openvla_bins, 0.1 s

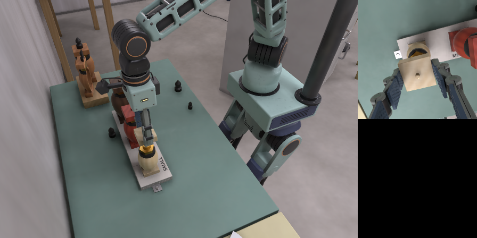R -96 35 779, 1 71 70, -40 -64 66, 51. Base. Camera 1673, 0 -71 -70

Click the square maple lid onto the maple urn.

128 128 128 128 128 127 76 128 128 128
